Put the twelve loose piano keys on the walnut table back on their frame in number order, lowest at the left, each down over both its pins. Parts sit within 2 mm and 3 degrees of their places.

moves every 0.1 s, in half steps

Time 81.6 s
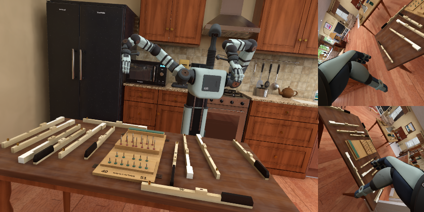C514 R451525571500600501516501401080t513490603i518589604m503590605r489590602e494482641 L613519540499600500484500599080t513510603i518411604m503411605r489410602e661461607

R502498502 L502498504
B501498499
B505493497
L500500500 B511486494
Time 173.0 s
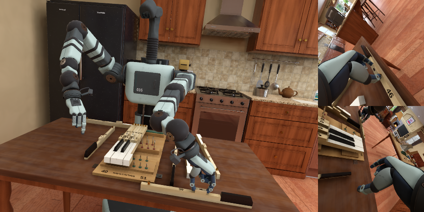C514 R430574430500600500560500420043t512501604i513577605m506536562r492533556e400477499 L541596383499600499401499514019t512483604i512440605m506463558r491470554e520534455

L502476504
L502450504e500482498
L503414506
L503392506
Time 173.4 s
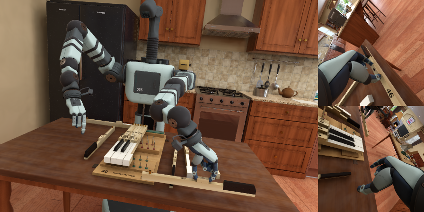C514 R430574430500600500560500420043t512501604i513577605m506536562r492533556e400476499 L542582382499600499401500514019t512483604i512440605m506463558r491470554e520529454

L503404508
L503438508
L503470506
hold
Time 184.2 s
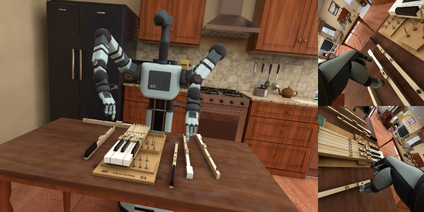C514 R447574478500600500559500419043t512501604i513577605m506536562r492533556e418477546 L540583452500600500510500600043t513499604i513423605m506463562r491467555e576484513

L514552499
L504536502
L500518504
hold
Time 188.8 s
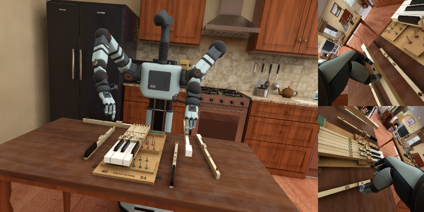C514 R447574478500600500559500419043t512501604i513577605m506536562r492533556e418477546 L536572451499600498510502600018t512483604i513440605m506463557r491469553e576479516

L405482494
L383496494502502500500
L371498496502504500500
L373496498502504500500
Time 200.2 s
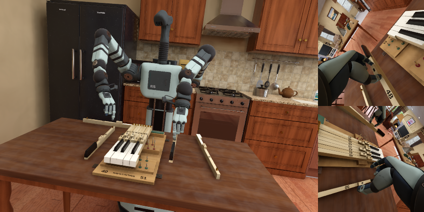C514 R447574478500600500559500419043t512501604i513577605m506536562r492533556e418476547 L522572435499600499516501599019t512484604i513441605m506463559r492470554e561487509

L447476546502498500500e475482511
L430488560502498498500
L417494569
L419498569502498498500
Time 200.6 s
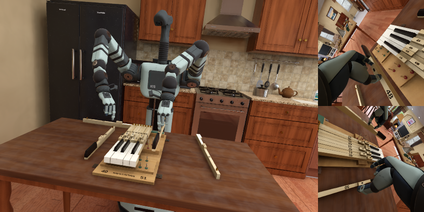C514 R447574478500600500559500419043t512501604i513577605m506536562r492533556e418476546 L506571448500600500515500599019t512484604i513441605m506463559r492470554e553482513

L430502562
L449506546502500500500
L465510532502500500500
L482510520
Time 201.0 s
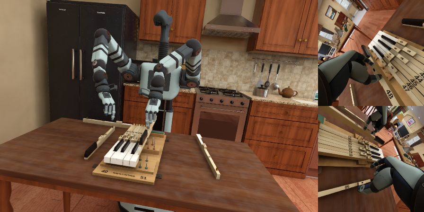C514 R447574478500600500559500419043t512501604i513577605m506536562r492533556e418476546 L495572458501600502514498599019t512484604i513441605m506463559r492470554e543481515

L495508509
L500502504
hold
hold
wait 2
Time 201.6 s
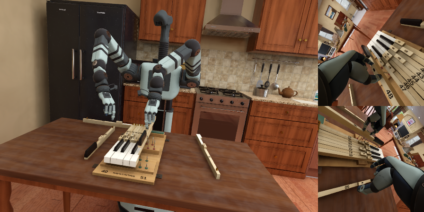C514 R447574478500600500559500419043t512501604i513577605m506536562r492533556e418476546 L494573458501600502514498599019t512484604i513441605m506463559r492470554e542482515

hold
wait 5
L504506500500498502500
L504514500502496502500
L504516502
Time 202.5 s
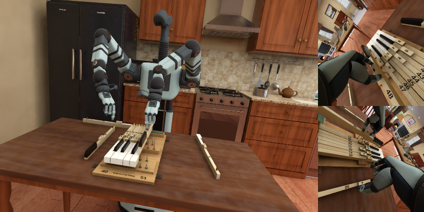C514 R447574478500600500559500419043t512501604i513577605m506536562r492533556e418476546 L495574458500600502513498599019t512484604i513441605m506463559r492470554e542483514

L502516502
L502516502
L502516502
L502510502
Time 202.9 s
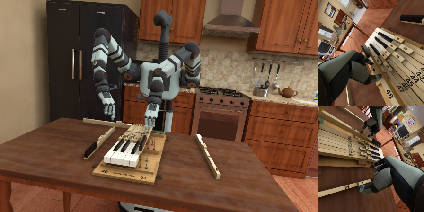C514 R447574478500600500559500419043t512501604i513577605m506536562r492533556e418476546 L495579458500600503512497599019t512484604i513441605m506463559r492470554e541485513

hold
hold
L502498504
hold
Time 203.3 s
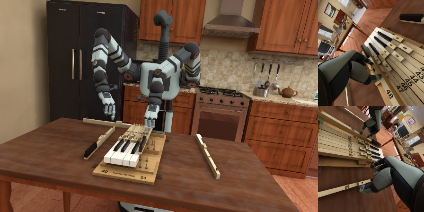C514 R447574478500600500559500419043t512501604i513577605m506536562r492533556e418476546 L495579458500600503512497599019t512484604i513441605m506463559r492470554e541486513

hold
hold
L502506500502500500500
L502514500504500498500
L500518502
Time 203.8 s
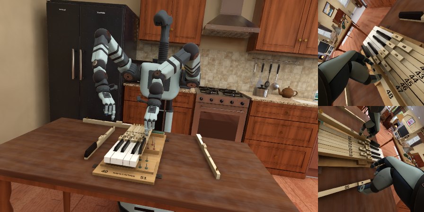C514 R447574478500600500559500419043t512501604i513577605m506536562r492533556e418476546 L495582458501600505512495599019t512484604i513441605m506463559r492470554e541487512

L500516502500502500500
L502512502
L504512504
L502512504496500500500
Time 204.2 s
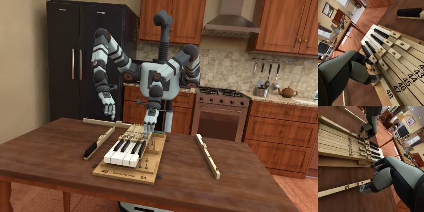C514 R447574478500600500559500419043t512501604i513577605m506536562r492533556e418476546 L495585458501600504513496599019t512484604i513441605m506463559r492470554e540489511

L502512504494500501500
hold
hold
hold
L502500502t501492498i501508498r500501501
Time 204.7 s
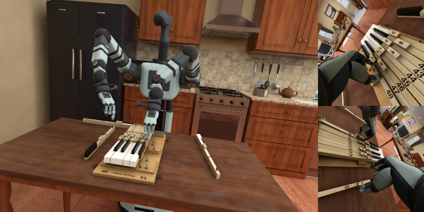C514 R447574478500600500559500419043t512501604i513577605m506536562r492533556e418476546 L495586458501600502513498599019t512484604i513441605m506463559r492470554e539490511

Lt499500500i500501500r500500501
Lt500501500i500499500r500500499
L502494502r500499499
L502478502t501500500i500499500
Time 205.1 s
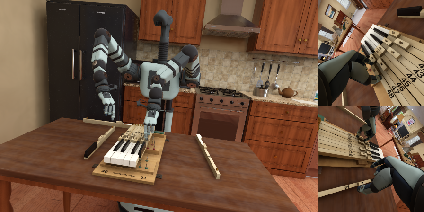C514 R447574478500600500559500419043t512501604i513577605m506536562r492533556e418476546 L495586458501600502513498599022t512486604i513439605m506463559r491470553e539490511

L504460504500502500500t500501500i500499500
L511456505500510500500t500504500i500494500m500500501r500499501
L521460506500524502500t500507500i500491500m500500502r500498501
L541476508500546500500t500510500i500489500m500500503r500497502
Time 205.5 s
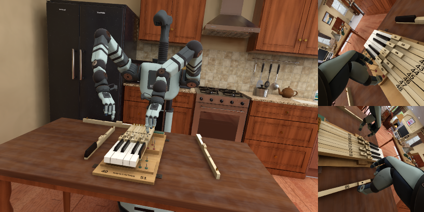C514 R446574478500600500559500419043t512501604i513577605m506536562r492533556e418476546 L497577459501600501527498596030t512490604i513432605m506464560r492469554e545483513

L559492510500566500500t501511500i500489500
L572498512500584502500t501507500e626506493
L578498514502594502500t500503500m500500501r500499500e626518497
L582500515500600502500e602526499
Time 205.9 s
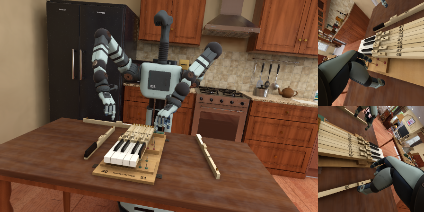C514 R447574478500600500559500419043t512501604i513577605m506536562r492533556e418477546 L513577461502600501579498561043t513499604i513423605m506464562r492467555e570483513

L582500515500602502500
L582500515500600502500
R498500504 L582500513502600502500
R500502514500494500500 L582500513502600502500
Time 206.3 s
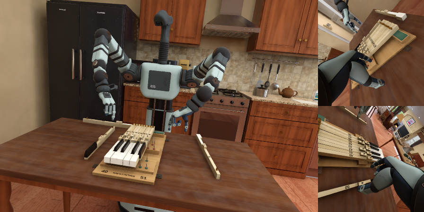C514 R447574478500600500559500419043t512501604i513577605m506536562r492533556e418477546 L529577463500600499600500499043t512499604i513423605m506464562r492466555e581488512

R503506530500488500500 L582500515502600500500
R504512556500478500500 L582500515500600500500
R505518580500466500500 L580498516500600500500
R507524602500456500500 L580498516502600498500
